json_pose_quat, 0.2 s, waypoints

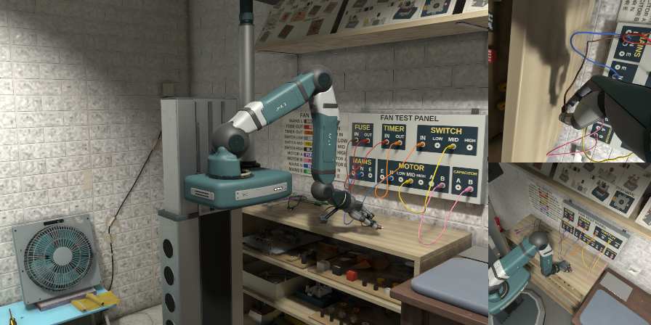R 265 465 35, 73 35 -59, -44 90 0, 1, tips 15 34 124, 16 57 125, 7 44 64. Base. Camera 1079 -827 457, -75 65 -14, 65 76 -1
{"arm": {"position": [0.265, 0.465, 0.035], "rotation": [0.442, -0.200, 0.868, 0.102], "gripper": 0.001, "thumb": [0.015, 0.034, 0.124], "index": [0.016, 0.057, 0.125], "middle": [0.007, 0.044, 0.064]}, "base": [0.000, 0.000, 0.000]}

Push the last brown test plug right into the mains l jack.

{"arm": {"position": [0.266, 0.465, 0.040], "rotation": [0.448, -0.206, 0.865, 0.098], "gripper": 0.000, "thumb": [0.016, 0.040, 0.123], "index": [0.017, 0.051, 0.123], "middle": [0.007, 0.045, 0.064]}, "base": [0.000, 0.000, 0.001]}
